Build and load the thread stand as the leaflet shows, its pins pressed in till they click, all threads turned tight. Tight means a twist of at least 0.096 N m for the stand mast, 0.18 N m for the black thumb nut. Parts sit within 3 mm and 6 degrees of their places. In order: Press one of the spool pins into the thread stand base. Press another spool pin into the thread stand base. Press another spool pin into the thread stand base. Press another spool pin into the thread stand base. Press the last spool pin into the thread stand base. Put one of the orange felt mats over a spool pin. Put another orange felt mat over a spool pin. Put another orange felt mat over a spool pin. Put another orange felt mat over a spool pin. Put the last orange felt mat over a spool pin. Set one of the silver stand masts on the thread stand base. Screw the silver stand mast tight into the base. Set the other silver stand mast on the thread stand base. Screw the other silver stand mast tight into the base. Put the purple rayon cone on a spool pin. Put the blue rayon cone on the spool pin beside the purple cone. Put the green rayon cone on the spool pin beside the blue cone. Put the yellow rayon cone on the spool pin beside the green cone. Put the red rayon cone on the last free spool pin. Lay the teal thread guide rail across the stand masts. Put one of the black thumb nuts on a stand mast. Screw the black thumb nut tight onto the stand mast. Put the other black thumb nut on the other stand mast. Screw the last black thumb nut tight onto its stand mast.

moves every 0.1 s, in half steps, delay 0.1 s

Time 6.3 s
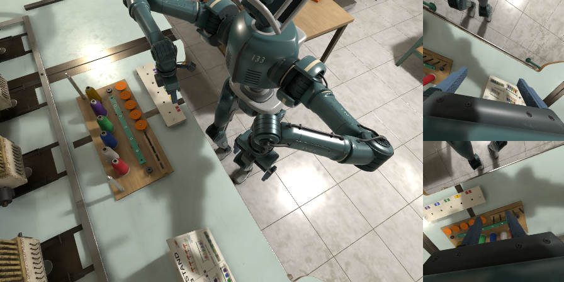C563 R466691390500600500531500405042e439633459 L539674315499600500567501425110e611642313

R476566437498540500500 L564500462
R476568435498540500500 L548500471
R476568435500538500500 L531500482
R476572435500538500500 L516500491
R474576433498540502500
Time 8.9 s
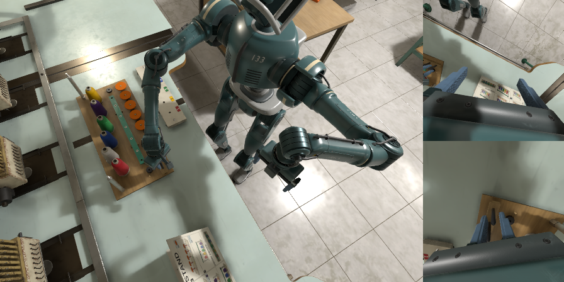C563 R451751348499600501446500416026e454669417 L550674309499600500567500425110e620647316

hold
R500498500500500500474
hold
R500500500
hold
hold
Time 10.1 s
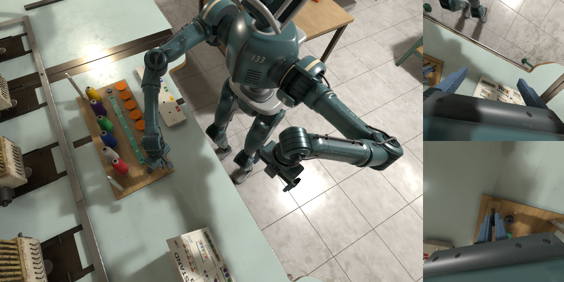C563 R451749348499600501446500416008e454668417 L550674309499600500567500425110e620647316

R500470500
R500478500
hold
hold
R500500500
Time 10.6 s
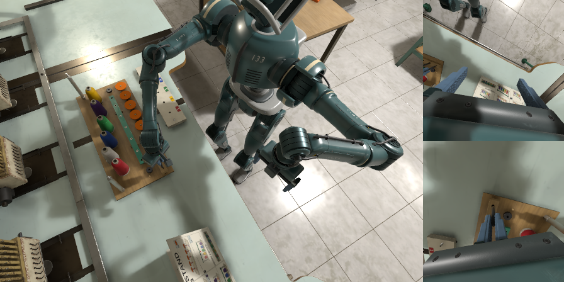C563 R451743348499600501446500416008e453664418 L550674309499600500567500425110e620647316

hold
R502498502
R507492512
R509486526e481474519
R519480545
R526480563
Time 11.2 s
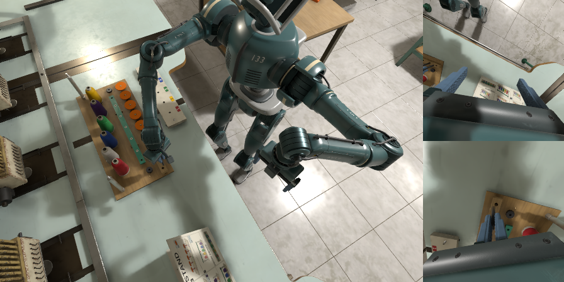C563 R453740353499600500446500416008e449659422 L550674308499600500567501425110e620647316

R525486585
R520492599
R510496610
R500498610
R494498611
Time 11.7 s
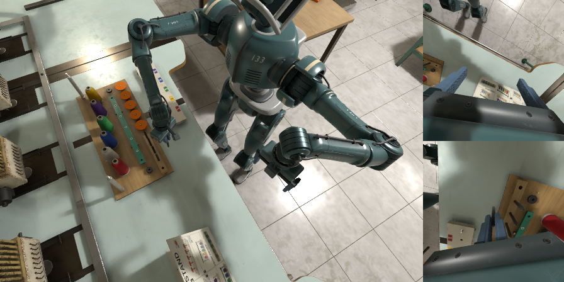C563 R457738378499600500446499416008e438652443 L550674309499600500567501425110e620647316

R492498611
R492500611e483486595
R492502609e489488597
R494504609
R494508605e498514612
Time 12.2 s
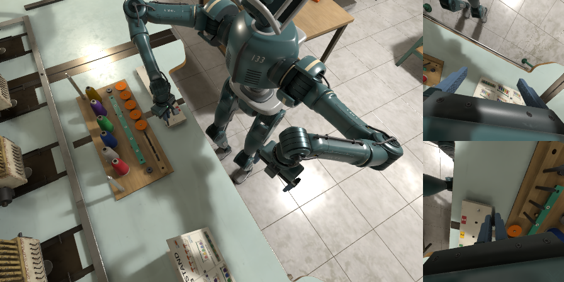C563 R455738406499600500446500416008e434649469 L550674308499600500567501425110e620647316

R493508595e506526604
R495510580e511524588
R497510558
R498506538
R499504520e505512526
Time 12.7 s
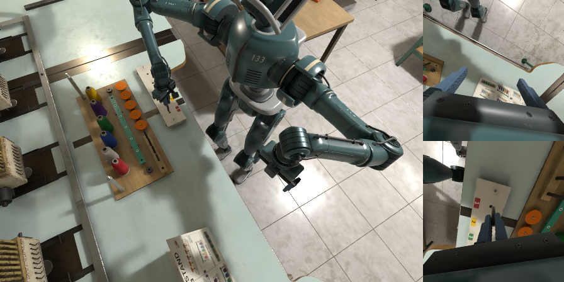C563 R454740424500600500446500416008e435653488 L550674309499600500567501425110e620647316

hold
R500500500
hold
hold
hold
R500518500500500498500
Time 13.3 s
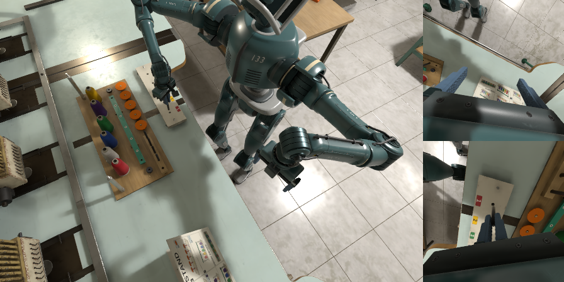C563 R454740425499600500446500416008e436655491 L550674309499600500567501425110e620647316

R502534502
R502536502
R500526502
R500520500
R500516500
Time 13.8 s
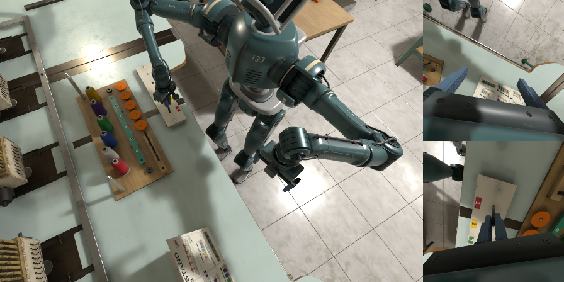C563 R454747425500600500446501416008e435658489 L550674309499600500567500425110e620647316

R500510500
hold
hold
R500510500
R500518500
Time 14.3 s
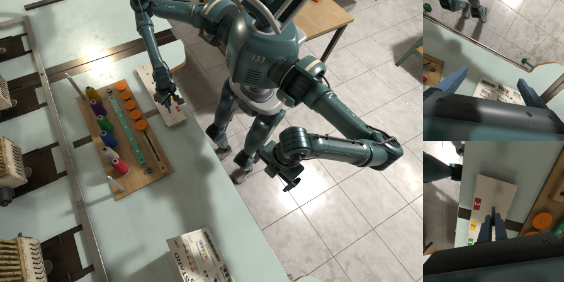C563 R454748425500600500446500416008e435659488 L550674309499600500567500425110e620647316

R500522500
R500526500
R500526500
R498530500
R498532500 L496500498
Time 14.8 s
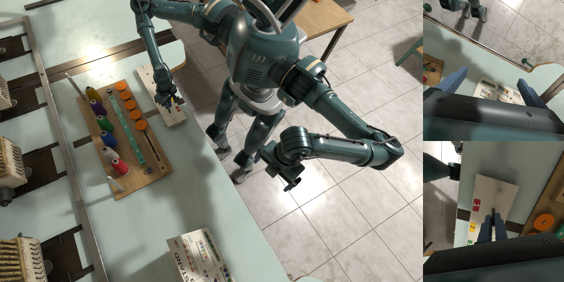C563 R454750425499600501446500416009e435660487 L551674309499600500567501425110e620647316

R498532502
hold
hold
R498536502
R498540502
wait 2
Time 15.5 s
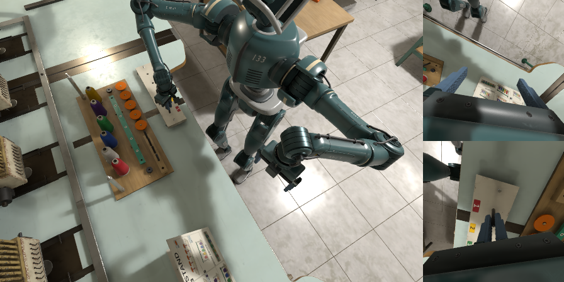C563 R455751425500600501446501416009e435660487 L551674309499600500567501425110e620647316

R496528502
R496520502
R496508502
R498500502498502500500
R498498502
hold
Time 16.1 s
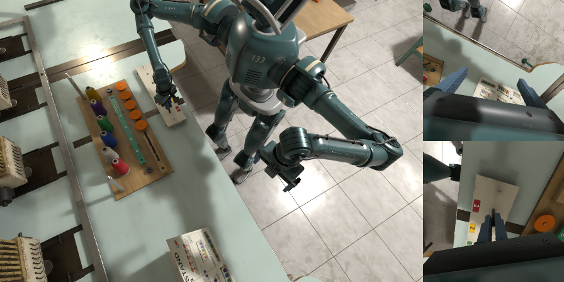C563 R454751425501600500445500416009e435660488 L550674308499600500567501425110e620647316

hold
hold
R498498500502500502513
hold
hold
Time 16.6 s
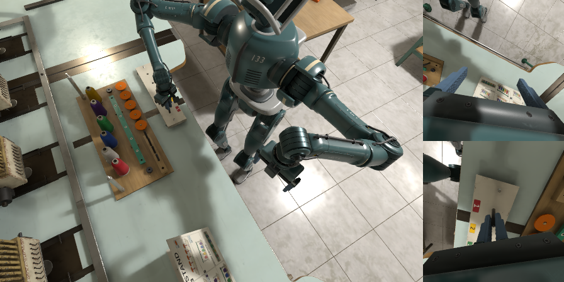C563 R454750425500600500445500416018e435660488 L550673308499600500567500425110e620647316

hold
R500498500
R500486500
R500470500
R500448494
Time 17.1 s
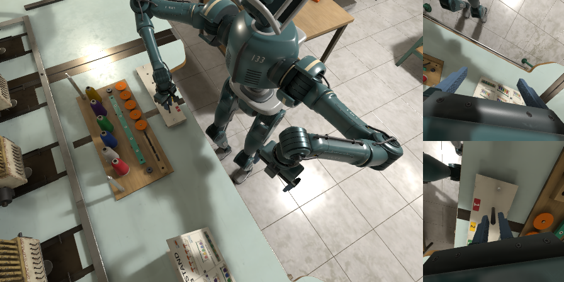C563 R454747425500600500445500416022e435659489 L550674308499600500567500425110e620647316

R497436484500500500505
R493442452
R489460420
R488482399
R486496391
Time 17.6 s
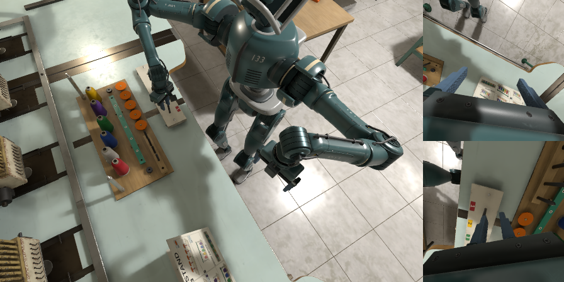C563 R452735411500600501445500416027e433654478 L550674308499600500567500425110e620647316

R486502391e496498396
R486502391e504498398
R486502391
R486504391
R486502393
